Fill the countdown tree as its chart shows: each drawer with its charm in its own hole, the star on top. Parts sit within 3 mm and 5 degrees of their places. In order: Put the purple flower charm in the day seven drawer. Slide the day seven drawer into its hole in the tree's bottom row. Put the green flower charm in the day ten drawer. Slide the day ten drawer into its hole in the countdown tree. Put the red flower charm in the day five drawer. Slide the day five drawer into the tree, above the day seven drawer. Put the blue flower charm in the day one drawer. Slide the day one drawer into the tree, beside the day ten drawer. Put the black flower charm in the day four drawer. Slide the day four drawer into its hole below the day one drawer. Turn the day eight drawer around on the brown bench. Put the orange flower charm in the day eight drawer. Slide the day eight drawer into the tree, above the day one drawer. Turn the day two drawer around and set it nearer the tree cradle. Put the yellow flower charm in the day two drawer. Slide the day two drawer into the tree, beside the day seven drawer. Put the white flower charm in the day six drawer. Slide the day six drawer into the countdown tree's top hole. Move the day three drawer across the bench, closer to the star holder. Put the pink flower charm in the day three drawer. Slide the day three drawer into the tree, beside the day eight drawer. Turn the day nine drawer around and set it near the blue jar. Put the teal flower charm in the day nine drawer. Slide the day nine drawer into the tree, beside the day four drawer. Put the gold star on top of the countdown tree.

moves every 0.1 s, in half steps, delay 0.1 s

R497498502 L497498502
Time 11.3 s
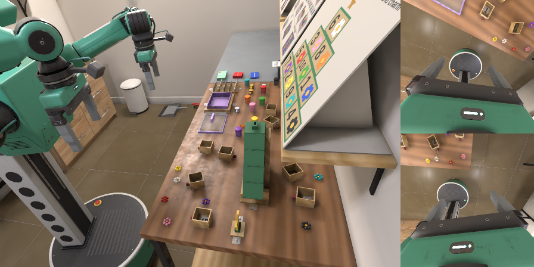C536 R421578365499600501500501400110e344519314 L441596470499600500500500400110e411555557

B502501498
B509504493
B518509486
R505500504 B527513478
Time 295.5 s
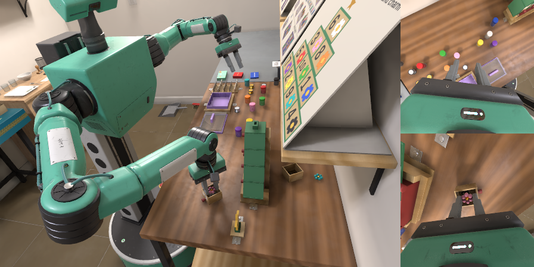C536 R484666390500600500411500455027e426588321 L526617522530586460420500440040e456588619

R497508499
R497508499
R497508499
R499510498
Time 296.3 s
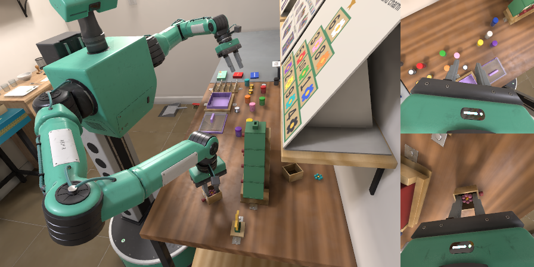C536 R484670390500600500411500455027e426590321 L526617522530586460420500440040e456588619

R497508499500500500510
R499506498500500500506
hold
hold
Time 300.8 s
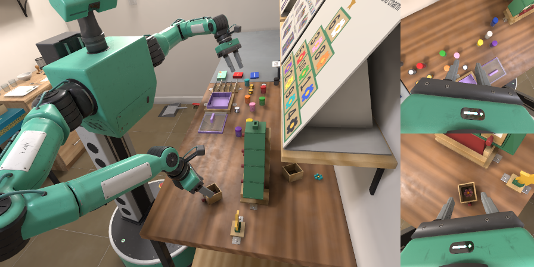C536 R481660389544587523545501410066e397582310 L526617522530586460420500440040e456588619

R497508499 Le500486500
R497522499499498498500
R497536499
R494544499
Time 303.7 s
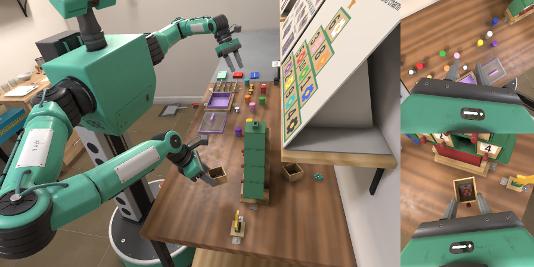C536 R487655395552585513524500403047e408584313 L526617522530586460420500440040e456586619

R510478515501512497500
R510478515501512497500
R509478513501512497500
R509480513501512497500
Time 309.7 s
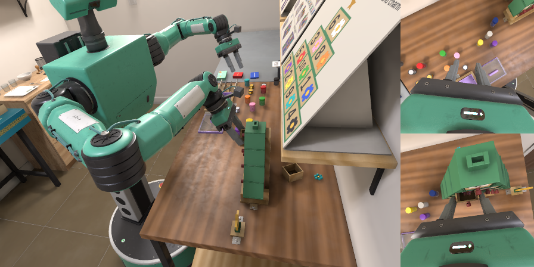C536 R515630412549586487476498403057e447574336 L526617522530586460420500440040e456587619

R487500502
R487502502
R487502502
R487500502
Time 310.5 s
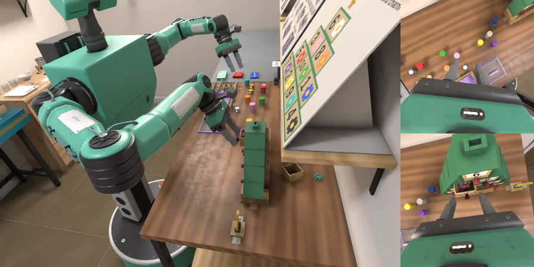C536 R511631413549586487476498403057e446574336 L526617522530586460420500440040e456587619

R496500501500500500469
hold
R497498499
hold
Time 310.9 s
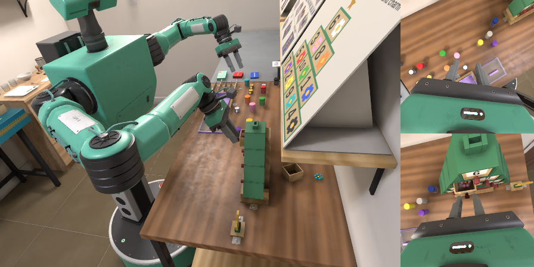C536 R511631413548586487476498403026e446574336 L526617522530586460420500440040e456587619

hold
R503498498
R507498496
R508498497
R508498497
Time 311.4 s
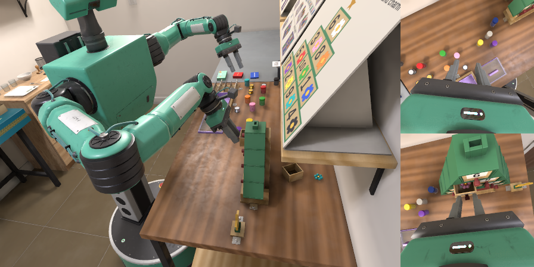C536 R512631413548586487476498403026e446574336 L526617522530586460420500440040e456587619

R508498497
R507498496
R507498496
R509498496
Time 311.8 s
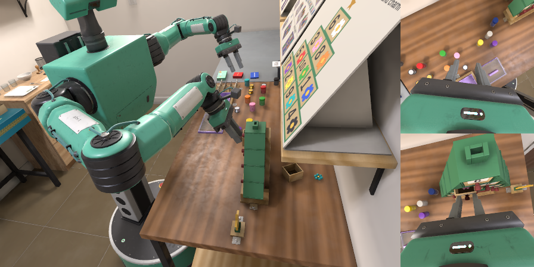C536 R514631412548586487476498403026e446575336 L526617522530586460420500440040e456587619

R509498496
R508498497
R507498496
R507498496
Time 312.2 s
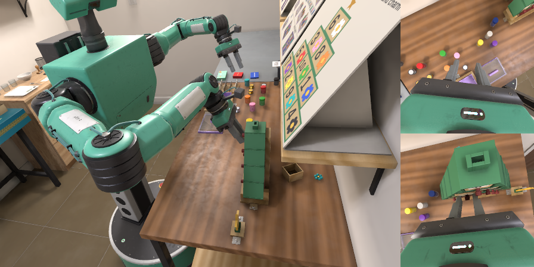C536 R516631412548586487476498403026e447575336 L526617522530586460420500440040e456587619

hold
hold
R485498503502500499500
R469498504503500498500
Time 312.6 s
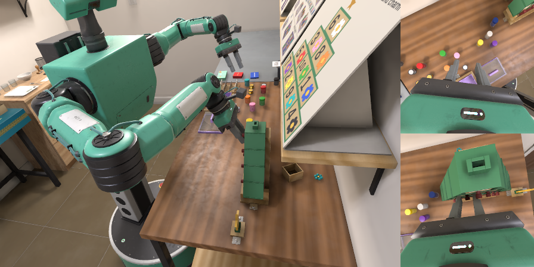C536 R518631411548586487476498403026e447575337 L526617522530586460420500440040e456587619

R458496494
R453494476502500499514
R447488446
R440486420
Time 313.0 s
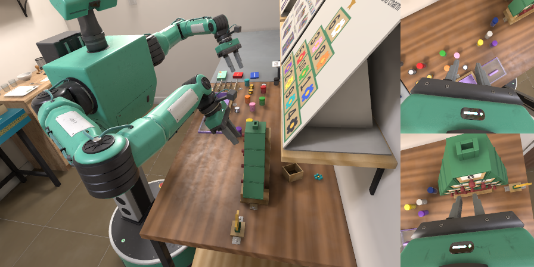C536 R510631410549586488476500403028e442575332 L526617522530586460420500440040e456587619

R434484407
R431486404
R433486403
R433486403e368496453
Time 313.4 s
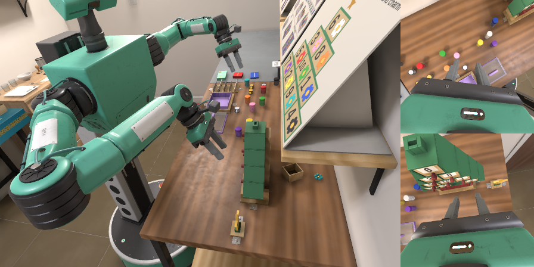C536 R498628393550586489476501403040e420574318 L526617522530586460420500440040e456587619

R432486401e364494465
R431488404
R428490406
R426486410
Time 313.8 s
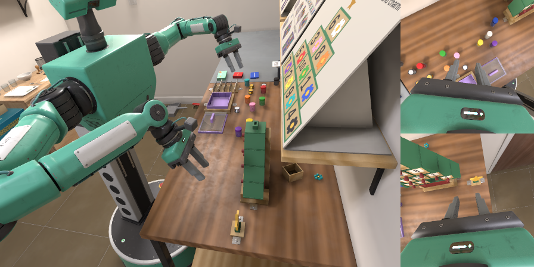C536 R482625369550586489476501403040e389574309 L526617522530586460420500440040e456587619

R417484416
R413482423498500501500
R407480432
R403478437
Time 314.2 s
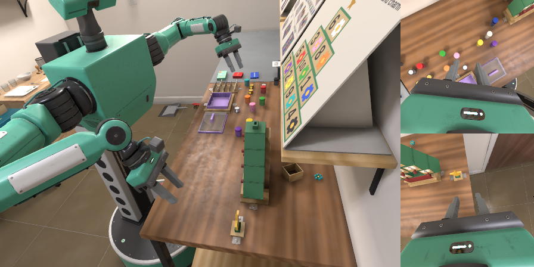C536 R468622352550586489476501403040e357578311 L525617522530586460420500440040e456587619

R404476442
R412478450
R433484465
R458488480e457518529
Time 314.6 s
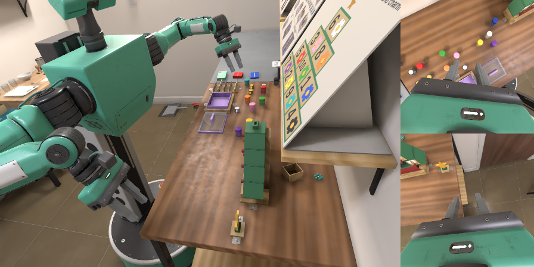C536 R445617337550586488477500403040e328583322 L525617522530586460420500440040e456587619

R479494490
hold
hold
hold
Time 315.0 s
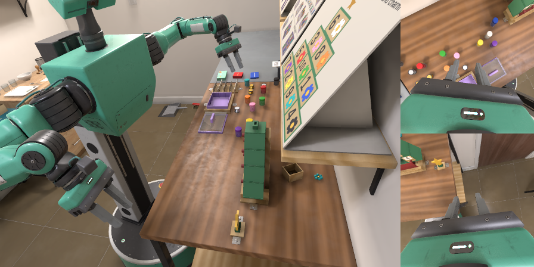C536 R440616334549586488476500403040e322585326 L526617522530586460420500440040e456586619

hold
hold
R499498503
hold
hold
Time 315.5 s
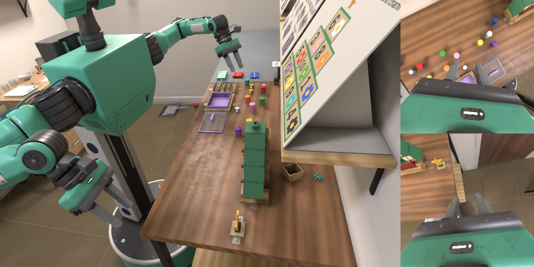C536 R440615335549586488476500403040e322585325 L525617522530586460420500440040e456586619

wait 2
L499500498
L503500493503502501500
L506502487504504502500
L508504480505504504500
L511506473508504504500
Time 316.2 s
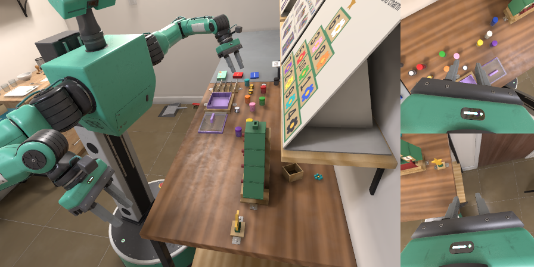C536 R440615335549586488476500403040e322585325 L526617521529587461419500441040e459585618

L512508468509506506500
L513512462509506506500
L513514455512506507500
L512516449513508506500
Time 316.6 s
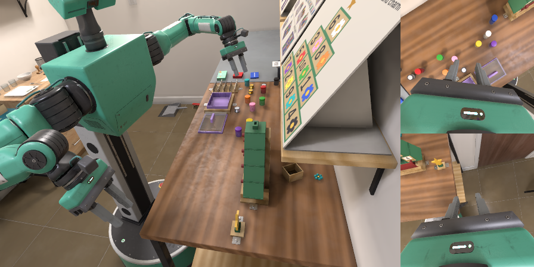C536 R440616335549586488476500403040e322585325 L529619515524590464417500444040e472581613

L512518442513510506500
L507520435513510508500
L505522427513510508500
L500524423514510507500e588496422
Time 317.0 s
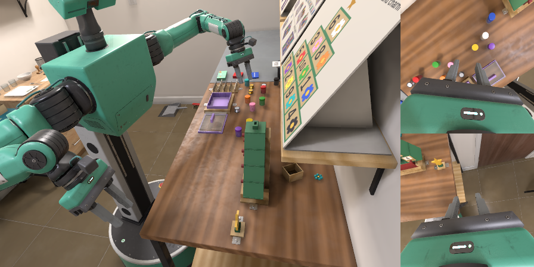C536 R440616335549586488476500403040e322585325 L532624501516595473413501450040e490577602

L496526421513510506500
L491530417513510506500
L484530415513510506500
L477532415512512504500e566512401
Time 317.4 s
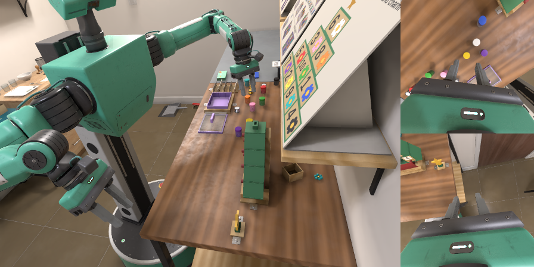C536 R440616335549586488476500403040e322586325 L532629485510598481410501456040e509576584

L474530417511512505500
L470530422511510505500
L465528425509510503500
L462526429508508502500e534522410
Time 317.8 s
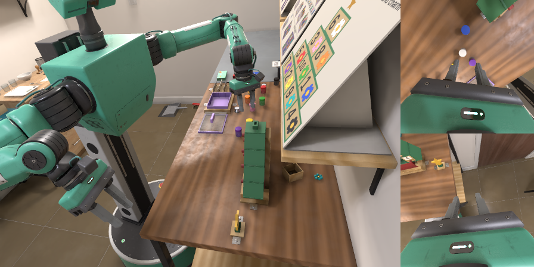C536 R440616334549586488476500403040e322585326 L527637464504600491406500465040e522578562

L462524436507508503500
L462522443507508503500
L465518451504506502500
L469514461503506501500
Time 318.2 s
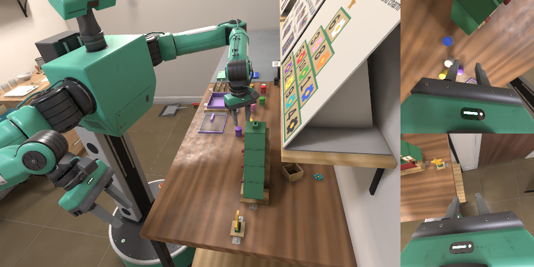C536 R440616334549586488476500403040e322585325 L519643449501600498404500471040e528582543

L473512470503504501500e506516455
L481508479503504501500e504514466
Re503494498 L488504489e501510480
L494500494
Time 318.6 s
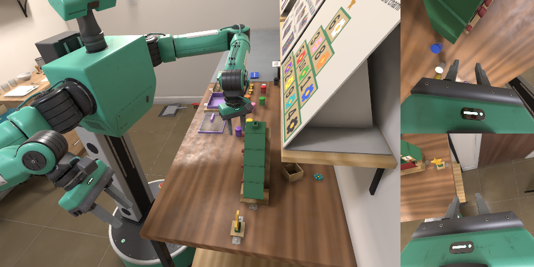C536 R440616334549586488476500403040e322586325 L514646442500600500403500474040e529585533

hold
hold
R499498503 L499498503
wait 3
L500498507
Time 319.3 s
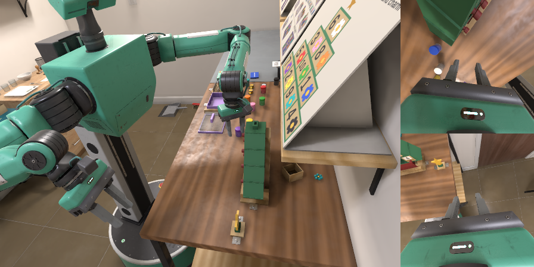C536 R440616334549586488476500403040e322585325 L513646441500600500403500475040e529585532

hold
hold
hold
L501496509494500499530
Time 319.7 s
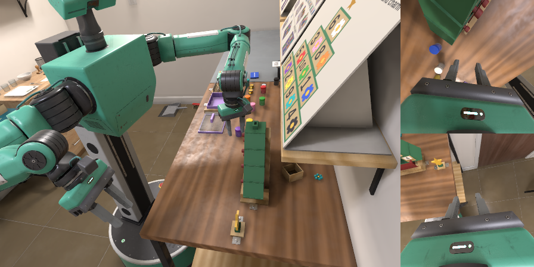C536 R440616335549586488476500403040e322585325 L513646441500600500403500475040e529585533

L508494519486500497500
L530504535478500496500
L555516547472500494500
L580520545472500494500
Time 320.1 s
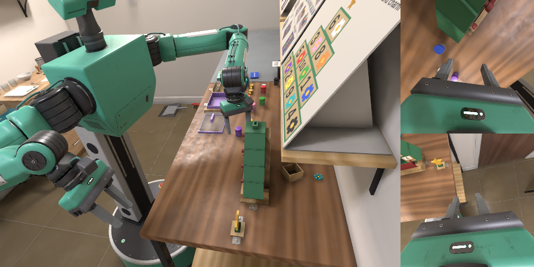C536 R440616334549586488476500403040e322585325 L516646445502600491403500475070e528587542

L599518537476500492500
L608516522479500494500
L611518508482500495500e489510527
L605518481482500495500e502512492
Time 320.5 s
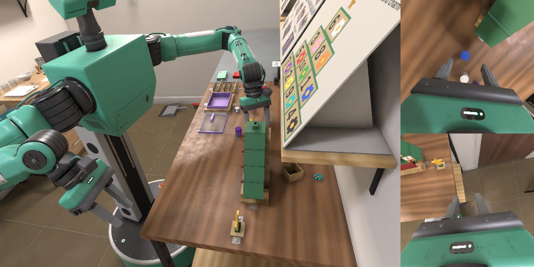C536 R440616335549586488476500403040e322585325 L540651453507595471403499475070e522591560

L596518453485500496500e512520461
L568518421489500495500e522522428
L540516397492500496500e525518407
L516512386493500497500e522516396
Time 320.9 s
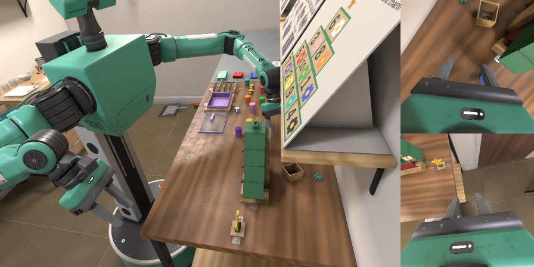C536 R440616335549586488476500403040e322585325 L557655444509592462403499475070e524595552

L500510385
L491508396
L487506412498500497500
L487506430
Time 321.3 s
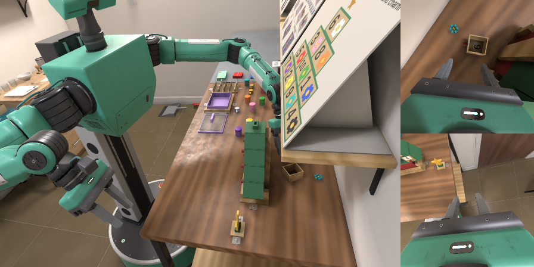C536 R440616334549586488476500403040e322585325 L559658417510591460403500475070e528598531

L488506446
L491504461e498502458
L491504472e499498469
L496502486
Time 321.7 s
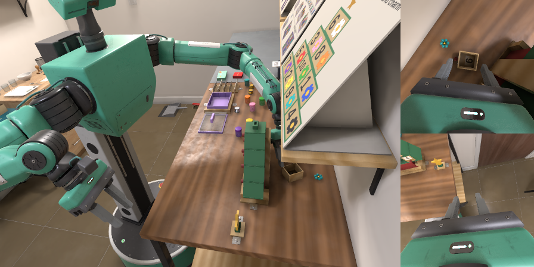C536 R440616334549586488476500403040e322585326 L557660407511591459403500475070e528600519

L498498497
hold
hold
hold
L501516502498498501500
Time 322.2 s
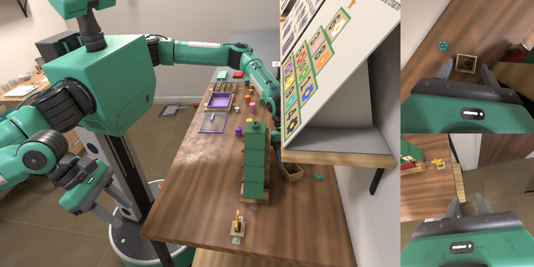C536 R440616335549586488476500403040e322585325 L557660405511591459403500475070e528599517

L503532501
L502536499
L500528500
L498514504
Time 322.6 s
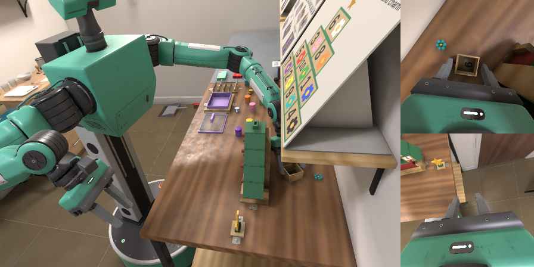C536 R440616334549586488476500403040e322585325 L558667404510591459403499474070e527603516

L498504504500498500460
L499498503500498500460
L499498503500500500460
L499498503500500500490
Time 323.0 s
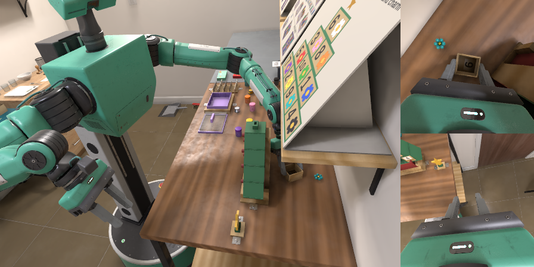C536 R440616335549586488476500403040e322585325 L557668404511591459404499473053e527604516

L499496503500500500490
L499482503500500500490
L503468505500496500500
L525466517500484500500
L552472531497468499500
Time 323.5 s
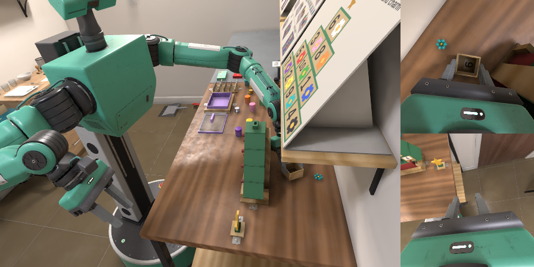C536 R440616334549586488476500403040e322585325 L558666404511591459404499473053e527602516

L579490546497452499500e504484514
L594504558500442500500
L584508555500436500500
L561508546499432498500
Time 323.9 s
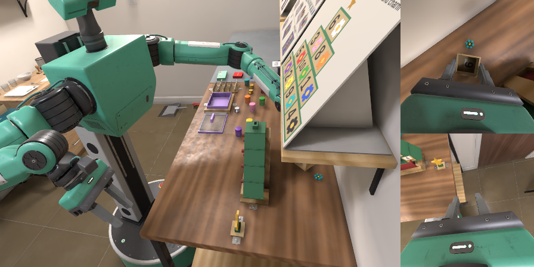C536 R440616335549586488476500403040e322585325 L571663412522590463415499447053e528599519

L542506537499430498500
L527502533499430498500e500494478
L514498532500432500500
L507496532500430500500
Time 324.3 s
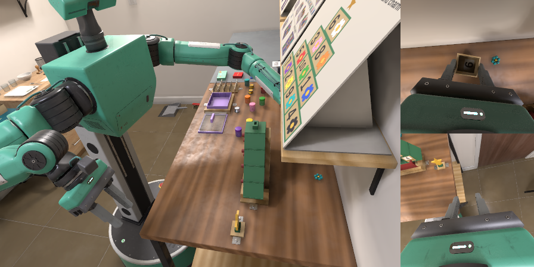C536 R440616334549586488476500403040e322585326 L584665422538590481458499409053e528599517

L496496534500430500500
L487494535500430500500
L481492537499430498500e497502478
L475490538499430498500e498498482
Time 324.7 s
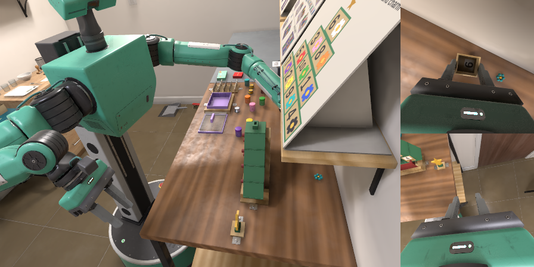C536 R440616334549586488476500403040e322585325 L584664428542591501503499400053e528600513

L468488543500430500500e498498487
L463488546500432500500
L461488545498432501500
L456488546498430501500
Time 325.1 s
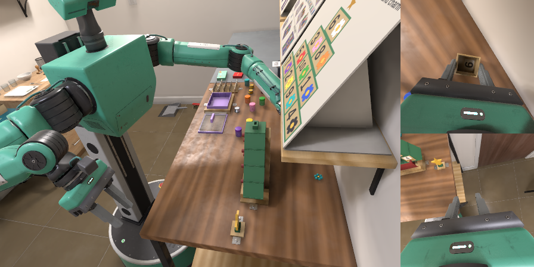C536 R440616334549586488476500403040e322585325 L577662438535590525559499419053e528600511

L455488544500430500500e498508501
L457490540500434500500e498510501
L468494528500446500500e497512499
L481504518501460502500e496512493
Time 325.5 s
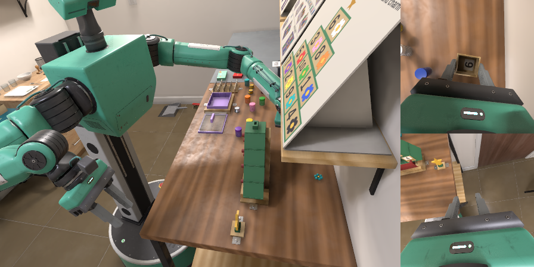C536 R440616334549586488476500403040e322585325 L568659447518590539591499459053e527602513

L489526509499478503500e494518492
L496544505e494520494
L499540503e494520494
L500522500e496512493
